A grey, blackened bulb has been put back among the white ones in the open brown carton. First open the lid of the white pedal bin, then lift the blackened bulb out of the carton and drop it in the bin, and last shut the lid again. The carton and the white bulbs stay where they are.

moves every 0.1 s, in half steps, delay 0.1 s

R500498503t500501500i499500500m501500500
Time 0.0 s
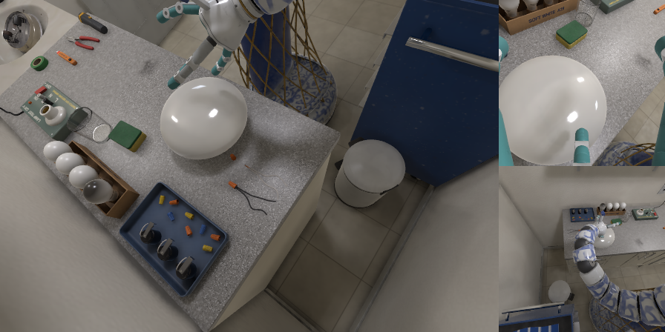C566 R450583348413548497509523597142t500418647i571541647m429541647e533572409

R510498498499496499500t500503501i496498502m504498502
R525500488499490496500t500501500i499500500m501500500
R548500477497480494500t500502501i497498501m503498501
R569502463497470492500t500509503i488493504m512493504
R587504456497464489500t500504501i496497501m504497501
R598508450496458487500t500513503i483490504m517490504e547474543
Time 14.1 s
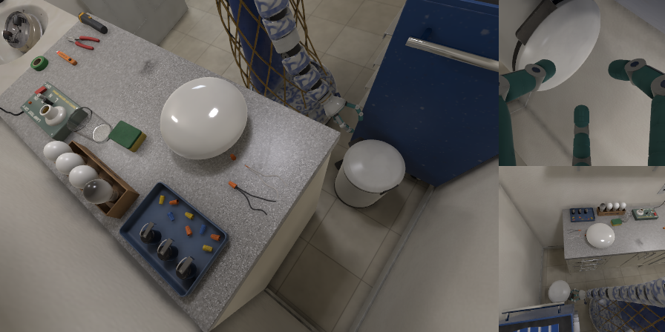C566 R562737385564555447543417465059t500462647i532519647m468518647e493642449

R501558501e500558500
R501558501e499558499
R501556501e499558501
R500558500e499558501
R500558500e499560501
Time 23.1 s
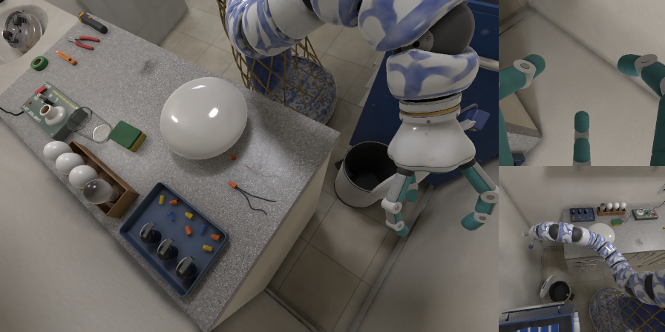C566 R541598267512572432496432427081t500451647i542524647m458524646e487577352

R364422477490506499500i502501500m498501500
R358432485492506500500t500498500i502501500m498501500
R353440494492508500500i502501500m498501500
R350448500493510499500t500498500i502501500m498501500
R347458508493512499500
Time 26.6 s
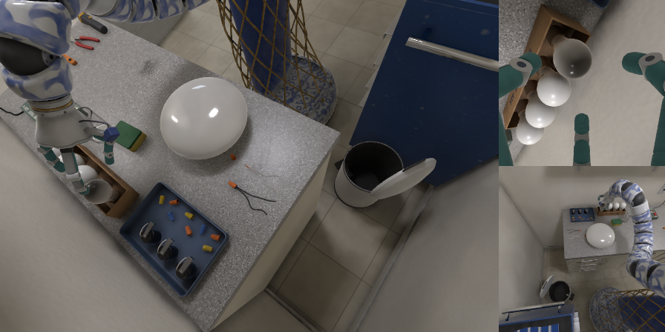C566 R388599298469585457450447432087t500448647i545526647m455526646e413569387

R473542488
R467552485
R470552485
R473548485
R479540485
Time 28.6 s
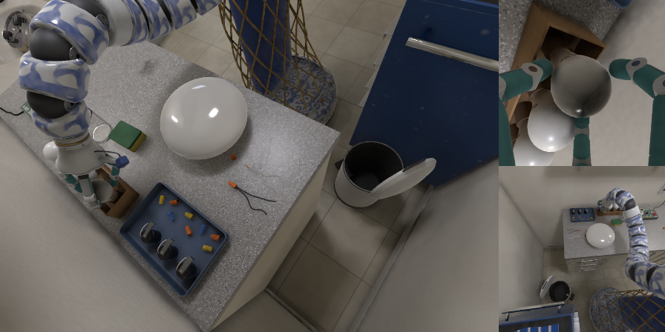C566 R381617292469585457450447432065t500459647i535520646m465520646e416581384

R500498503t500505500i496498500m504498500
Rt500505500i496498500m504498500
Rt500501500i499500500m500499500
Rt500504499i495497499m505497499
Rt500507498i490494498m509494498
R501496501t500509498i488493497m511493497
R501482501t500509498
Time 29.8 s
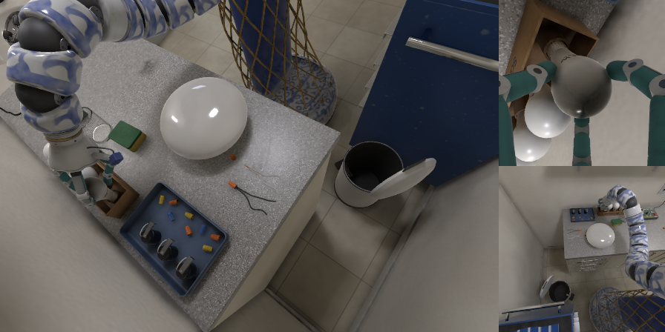C566 R381611293469585457450447432055t500464647i531518646m469518646e415576383

R501430504
R500438503
R501456501
hold
hold
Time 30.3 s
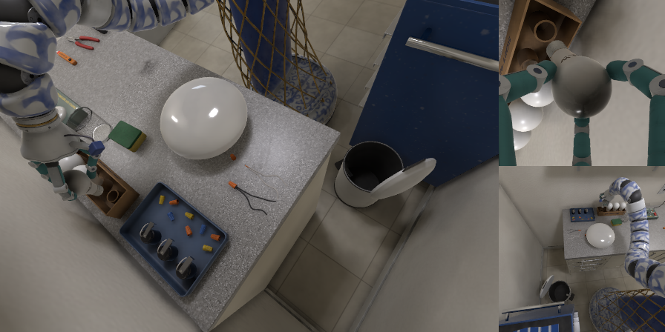C566 R381600293469585457449447432055t500464647i531518646m469518646e413570381

hold
hold
hold
R520492491497496503500
R541486478494492506500
R569478461489486509500
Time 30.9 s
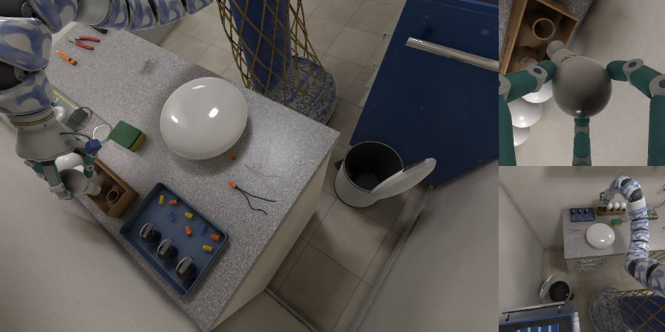C566 R382598292469584456450446432055t500464647i531518646m469518646e414569381

R591470446486482512500
R606466436485478513500
R619464429483474514500
R625462426485472516500
R632464424485470516500
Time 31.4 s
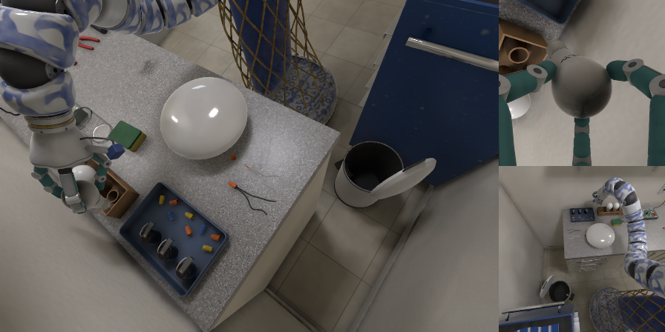C566 R400593281468577445464437431055t500464647i531518646m469518646e421571376

R632466424487472513500
R633470426490472513500
R635472427495474511500
R636476428496474513500
R639480431497474511500
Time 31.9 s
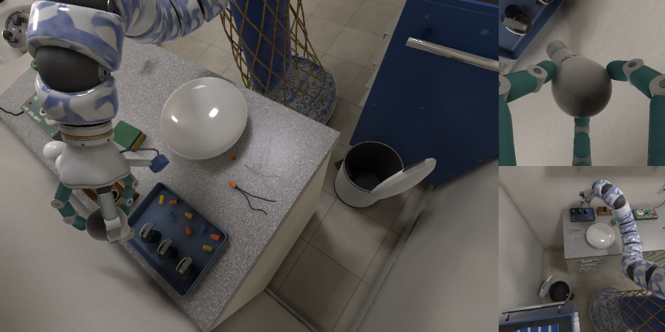C566 R425587266473571435483430431055t500464647i531518646m469518646e434572365

R639486434500474511500
R642492437500476511500
R643498441502476510500
R646504447503478511500
R648508451504478510500
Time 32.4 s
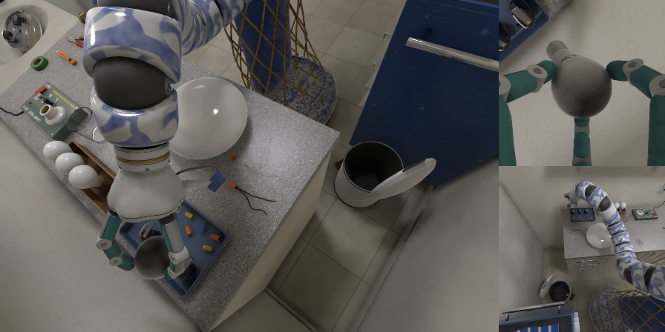C566 R452585253479569431500429429055t500464647i531518646m469518646e452572353

R649516458506480511500e610498453
R649522464506482511500
R649532472507482513500
R648540479507484513500
R648548488507484513500
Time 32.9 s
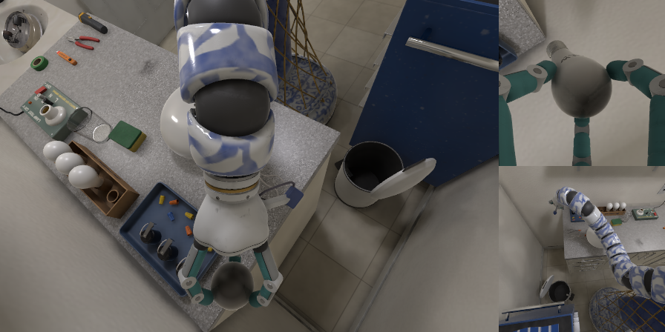C566 R481590245483571432514433427055t500464647i531518646m469518646e473573346

R647554498506486514500
R643562507506486514500
R638568519506486511500
R632574530504486510500
R628576540504486510500
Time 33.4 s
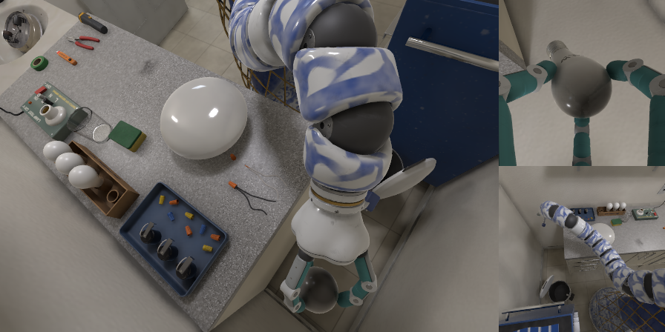C566 R508601245483572433527438426055t500464647i531518646m469518646e493580345

R621578550504484507500
R616580559506484506500
R609586569506482503500
R600590578504482501500
R595588586506482500500
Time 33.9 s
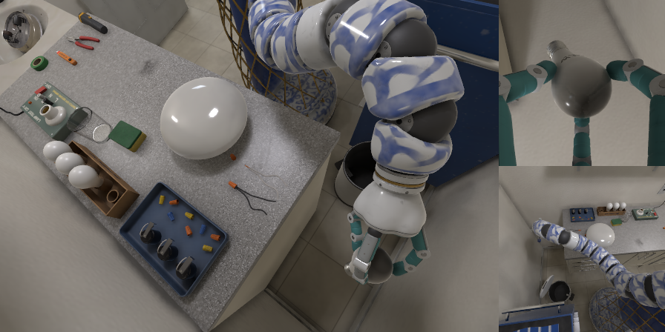C566 R531618255487574434537442428055t500464647i531518646m469518646e504591352

R586586595506480497500
R577588602508480497500
R570588606508480494500
R563584611510480493500
R557586616511478494500e481556565
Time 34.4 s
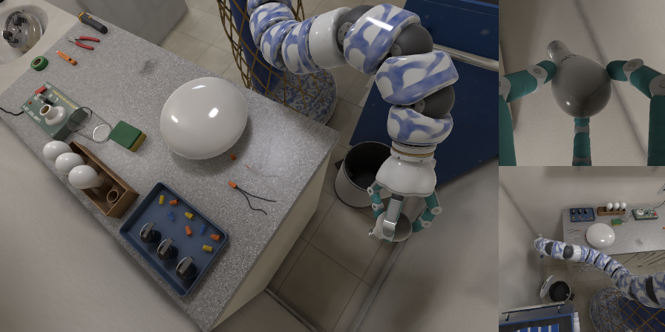C566 R547635273496576435545444431055t500464647i531518646m469518646e505604363

R550584621513478493500
R544584621514478491500
R540586625517480491500
R537584622517480491500
R533588624518482493500
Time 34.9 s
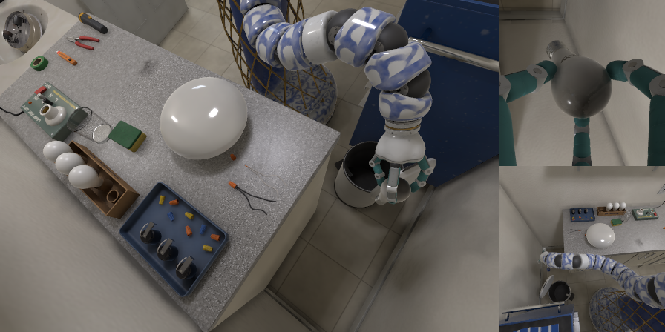C566 R557652296508581442552447433055t500464647i531518646m469518646e501615377

R532590623518480493500
R530590621520482491500
R526596620521482493500
R527600616522482491500
R527602610521482493500e481544554
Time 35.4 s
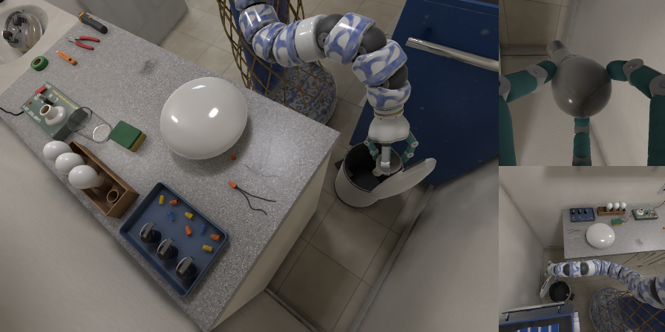C566 R563670319518587454558453434055t500464647i531518646m469518646e497625390

R527608607520482491500
R529612603518482493500
R530616596517484491500
R531622589517484491500
R528628583508486491500
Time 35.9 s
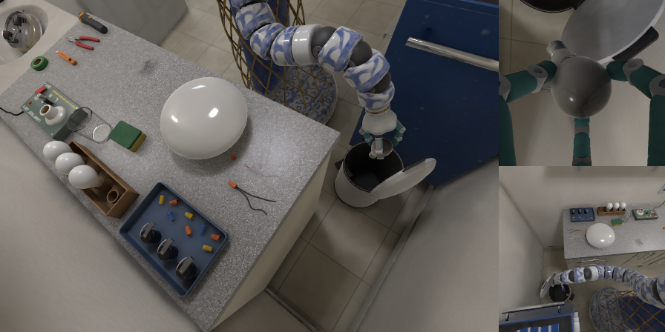C566 R569692339528591468563458435055t500464647i531518646m469518646e495634400

R530632576501486490500
R529636567493486490500
R528640558489488492500
R528638543489490492500
R525638532490492493500
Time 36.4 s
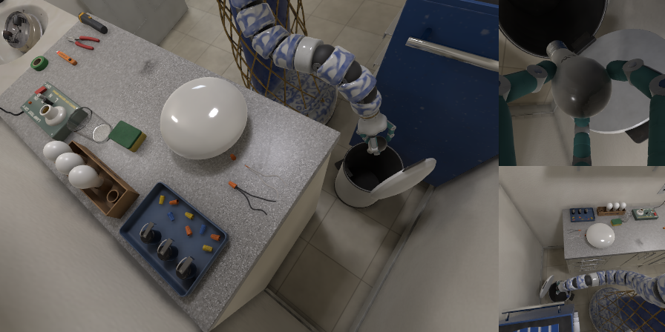C566 R576721353536588470566453441055t500464647i531518646m469518646e496646411

R521632515
R521628504
R518624495
R517618491497500500500m510493497
R515610490e576532496
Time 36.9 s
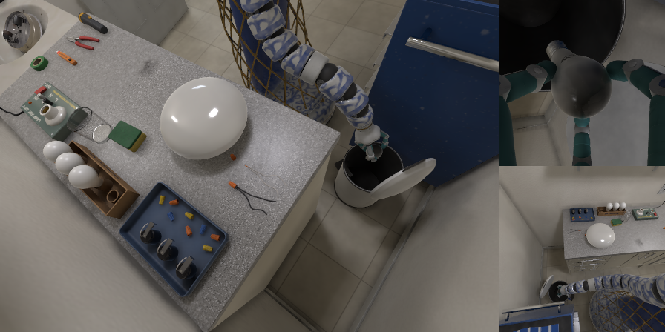C566 R579744354539587469567450445055t500464647i531518646m469518646e505654412

R517600488e583528497
R514592488e588522490
R515582493e586514480
R513566493e575506475
R506544497
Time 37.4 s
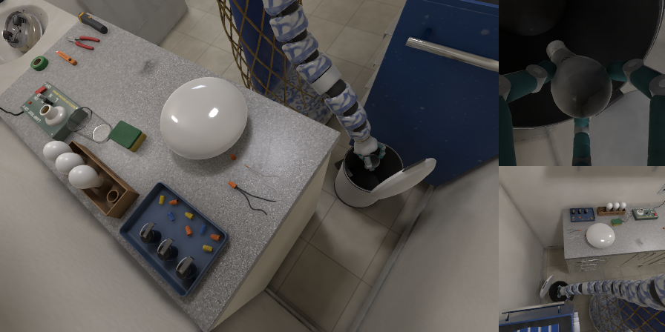C566 R582763353539586468567450445055t500464647i531518646m469518646e521658410

hold
R500506500
hold
hold
hold
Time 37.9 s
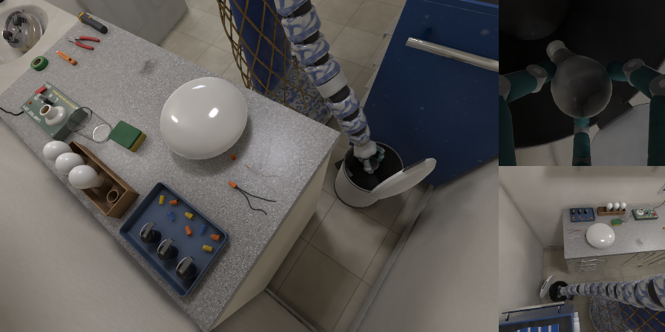C566 R583767352539587468567450445055t500464647i531518646m469518646e524658408

hold
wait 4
Re500496492
hold
hold
hold
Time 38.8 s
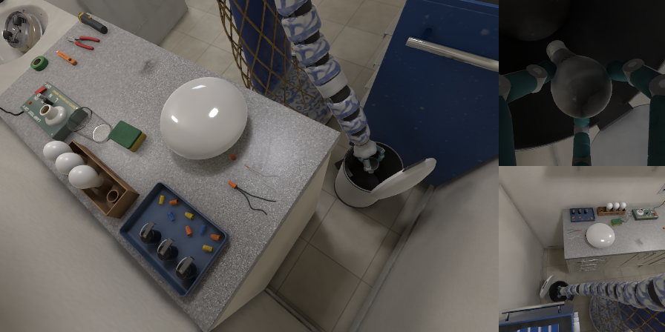C566 R582767352538587468567450445055t500464647i531518646m469518646e524658408

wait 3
Rt500507498i492495497m509495497
Rt500503499i497498499m503498499
Rt500499500i501500500m499500500
Rt500497500i502502500m497501500
Rt500495500i504503500m496502500
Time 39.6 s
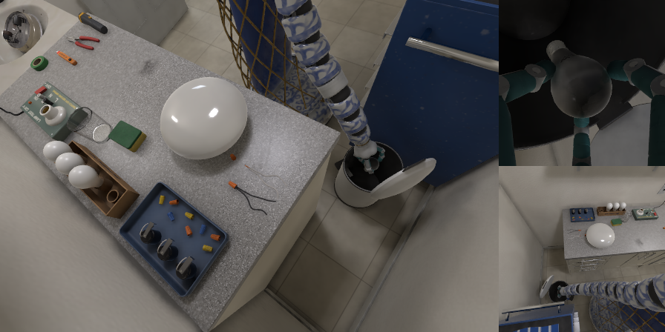C566 R583767352539587468567450445059t500462647i532518646m467518646e524658407

Rt500489500i510506500m491506500
Rt500492500i508504500m493505500
hold
hold
hold
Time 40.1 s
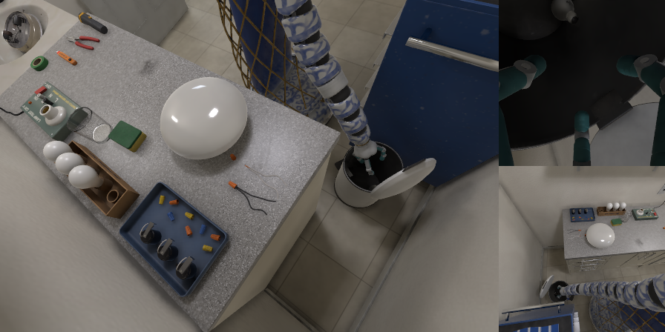C566 R583767352538587468567450445078t500453647i541523646m460523646e524658407

R501496501t500501500i499500500m501499500
R500478500500504500500t500505500i494497500m506497500
R499454496501506501500t500503500i497499500m503498500
R494428492501510501500t500503500i496498500m504498500e438484498
R487412490503512503500t500501500i501500500m499500500e428474488
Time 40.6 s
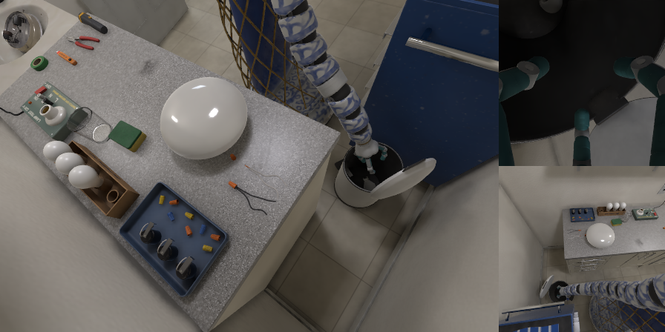C566 R583762351537587468565451443070t500456647i537522646m463521646e520657408

R490394487503514503500t500502500i498499500m502499500e426462476
R494374483503516503500t500506499i493496499m507496499e430446460
R497362483504518501500t500501500i499500500m501500500e438440454
R502352480510522498500t500504499i495497499m505497499e447432451
R504348479517526494500t500504501i498498501m502499501
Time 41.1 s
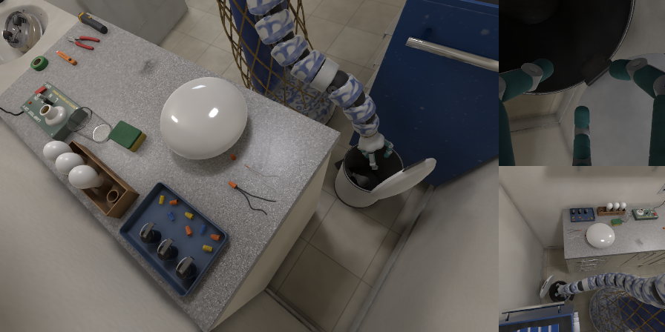C566 R581736347532588466558453433060t500461646i532519646m468519646e506648402

R508344474522528488500t500503500i496498500m504498500
R508344472527528487500i500500501m500500501
R509344470527528487500t500502500i499499500m501499500
R511350466527526487500t500505499i494497499m505497499
R513364460525526488500t500505500i496497500m504497500
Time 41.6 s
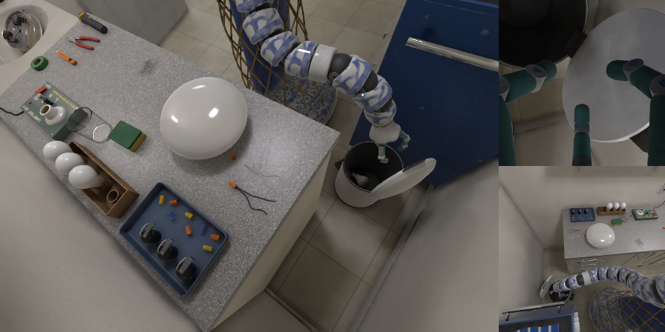C566 R583710342533591474542461418053t500465646i529517646m470517646e502636393

R523382450522522488500t500504500i497498500m503498500e519450443
R531408436t500501500i498499500m502499500
R537436427i499500500m501500500
R543464424t500502499i497499499m503499499
R538494429t500506499i493496498m507496498
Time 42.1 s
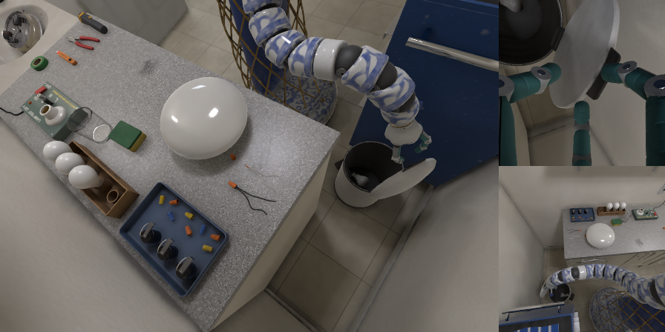C566 R589693330536591479532467411045t500469646i526515646m474515646e509628382

R527522446t500509498i489494496m511494496
R521536461t500499501i503501501m498501501
R512546476
R504546493499500499500
R493534516497498497500i503502501
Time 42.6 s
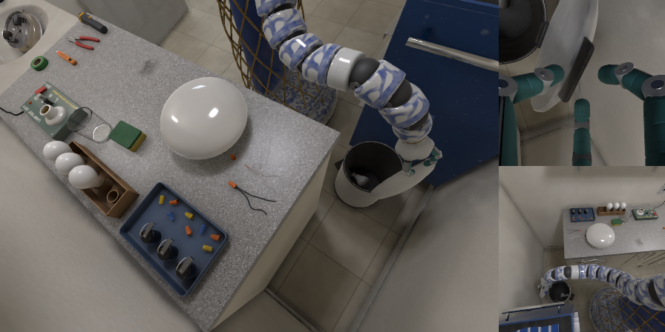C566 R593699322536591480532468411042t500470646i525514646m475514646e516629378

R482520538494496497500
R474510558493494496500
R467510571493492496500
R460514584493490493500m499500500
R454524594491486492500t500499500e409524565
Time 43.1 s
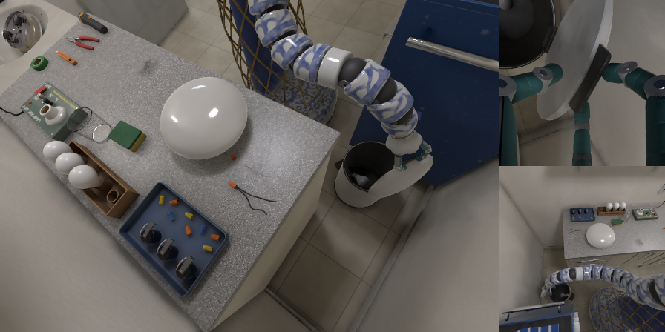C566 R588703334539589478535463414044t500470646i526516647m474515646e507633386

R445542606490484490500e401528574
R447552610487482490500t500498500i502501500m498501500e401530579
R447568610483482489500
R449580607479482490500t500497500i503501500m496502500
R454588603471484486500i502501500m496502500
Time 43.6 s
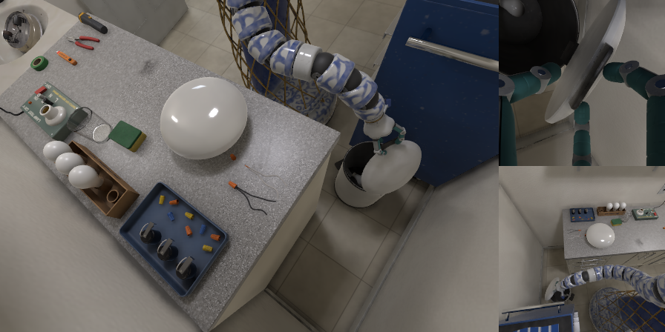C566 R579713352547585474541453422049t500468646i528517647m472516646e489639402

R459596597466484484500t500496500i503502500m495503500
R462602588460484484500
R465608583460484484500t500497500i503502500
R473608574459486485500i502501500
R480606564462486485500
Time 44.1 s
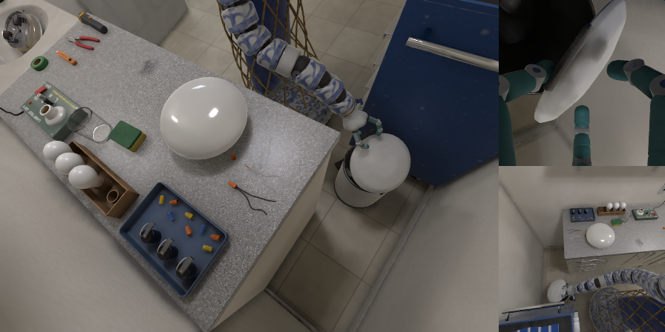C566 R571733367558571460542432440059t500463646i532519647m467519646e480653426

R487600554464488488500
R491590544470490491500
R495576534474492495500
R496562527479494496500
R498552520482496496500
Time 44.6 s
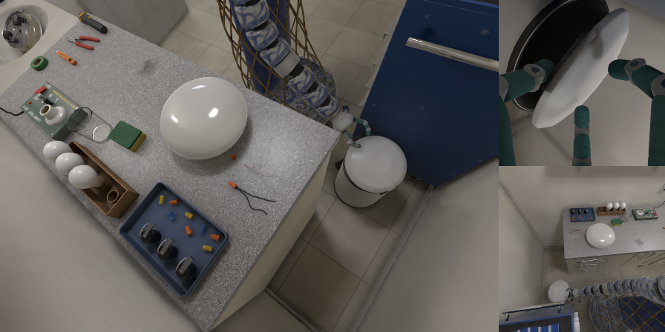C566 R569749375565558451540419458060t500462647i532519647m467519646e486663441

R497546514486498497500
R497540511489500497500
R499534510489500497500
R499526507
R501516501
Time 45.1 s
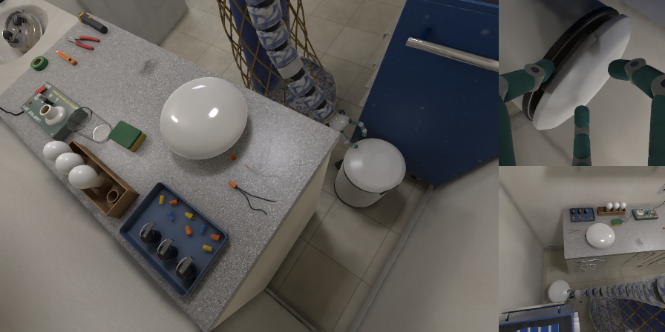C566 R569757377566552446539415465060t500462647i532519647m467519646e493667442

R500514503497500500500
R500512503497500500500t500501500
R500512503497500500500
R499512504497500500500
R499512504497500500500t500502500
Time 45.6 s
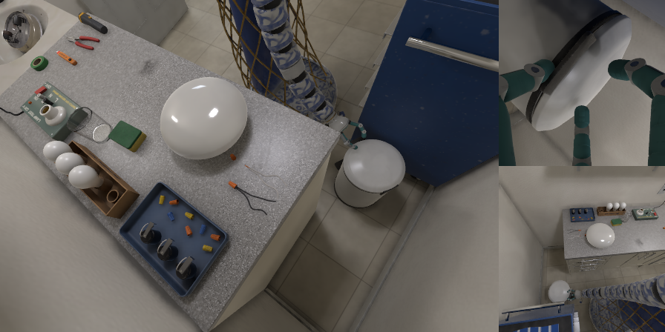C566 R569760377566551445539414467060t500462647i532519647m467519646e496668441

R497508506
R492506514t500501500
R482504524500500503500t500499500
R468498533503500506500
R458492532506500508500t500491500i507504500m494504500
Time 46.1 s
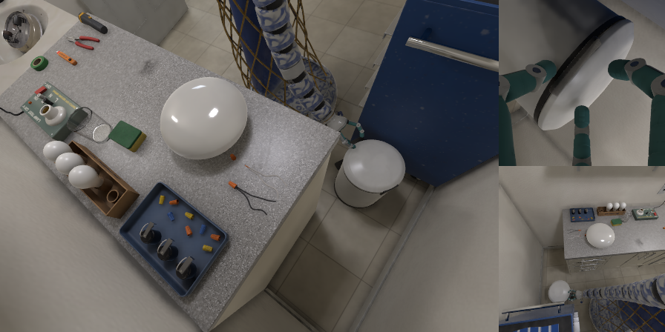C566 R567761380566551445540414467059t500463647i532519647m467519646e495668443

R455486518512498514500m493504500
R456480502516496518500t500496500i504502500m496502500
R460470481519494524500t500488500i511506500m489506500
R453464468520492528500t500488500i511506500m489506500
R450458460522492529500t500491500m492505500
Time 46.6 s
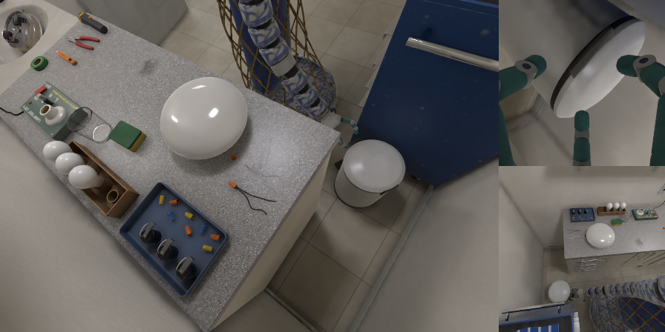C566 R558758380560564453551423460088t500447647i545526647m455526647e481663443

R450454457523492531500t500487500i512507500m488507500
R454456461523492531500t500490500m491505500
R464460465519492527500t500487500i511507500m489507500
R473472476514494520500
R486482486
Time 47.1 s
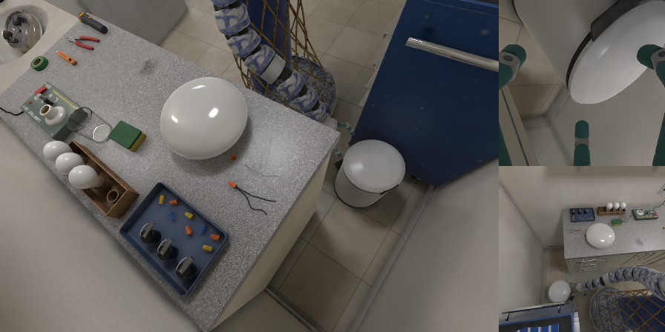C566 R548751373549580466566440454122t500430647i560535647m441535647e468652421

Ri502501499
R497498497501500504500
hold
hold
hold
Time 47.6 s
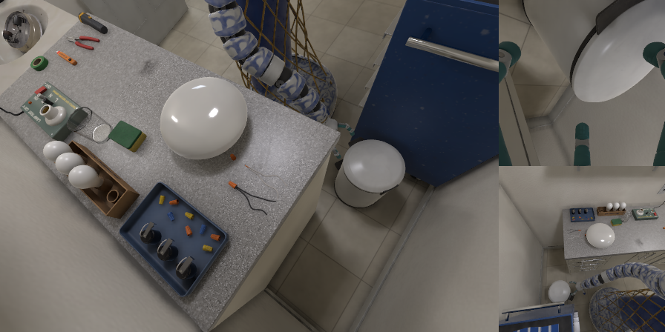C566 R547750372547582467567443453126t500429647i561536646m439536647e468650417

hold
hold
hold
R500500500
hold
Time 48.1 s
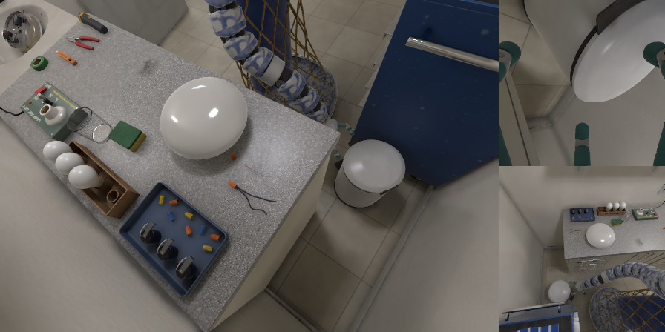C566 R547750372547582467568443453126t500429647i562536646m439536647e468650417

hold
hold
hold
hold
hold
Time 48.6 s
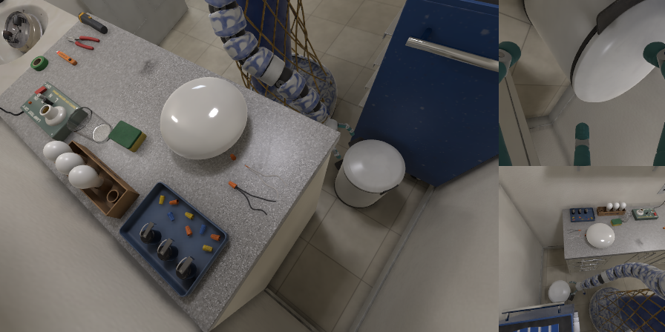C566 R547750372547582467568443453126t500429647i562536646m439536647e468650417

done
